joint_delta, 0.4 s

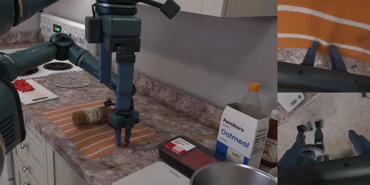R joints -7 138 44 95 -36 108 -143, 322 -264 1331, 0 0 -100, 0 -100 0, 110. L joints 105 40 -124 92 -78 66 -24, 498 225 924, 0 0 -100, 94 33 0, 30. Torso joints 419. Base. Camera 203 -710 1499, 32 88 -35, 94 -32 7

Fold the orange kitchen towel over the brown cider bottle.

R499501500498500500499500 L497499500498499497499490 B500500500
